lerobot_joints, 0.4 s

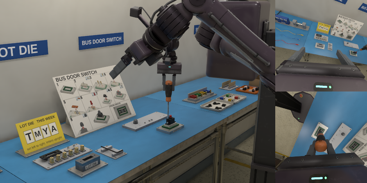R joints 120 35 -129 127 -60 7 -115, 367 -140 1112, 0 0 -100, 93 37 0, 31. L joints 113 147 -67 132 -83 34 -99, 255 463 1328, 73 -23 -64, -16 -97 16, 110. Torso joints 919. Base. Camera -199 1287 1510, 44 -86 -26, -89 -46 0
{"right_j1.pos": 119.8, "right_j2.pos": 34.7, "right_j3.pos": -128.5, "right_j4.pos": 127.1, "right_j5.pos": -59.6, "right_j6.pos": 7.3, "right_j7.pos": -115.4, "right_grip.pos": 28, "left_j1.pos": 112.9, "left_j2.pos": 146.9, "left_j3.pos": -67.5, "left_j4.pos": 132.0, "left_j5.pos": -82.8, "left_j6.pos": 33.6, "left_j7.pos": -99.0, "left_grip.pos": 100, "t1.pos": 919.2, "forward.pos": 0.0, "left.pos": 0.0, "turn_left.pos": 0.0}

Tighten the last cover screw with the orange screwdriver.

{"right_j1.pos": 119.5, "right_j2.pos": 34.5, "right_j3.pos": -128.6, "right_j4.pos": 126.8, "right_j5.pos": -59.5, "right_j6.pos": 7.1, "right_j7.pos": -115.4, "right_grip.pos": 20, "left_j1.pos": 112.9, "left_j2.pos": 146.9, "left_j3.pos": -67.5, "left_j4.pos": 132.0, "left_j5.pos": -82.8, "left_j6.pos": 33.6, "left_j7.pos": -99.1, "left_grip.pos": 100, "t1.pos": 919.3, "forward.pos": -0.1, "left.pos": -0.1, "turn_left.pos": 0.0}
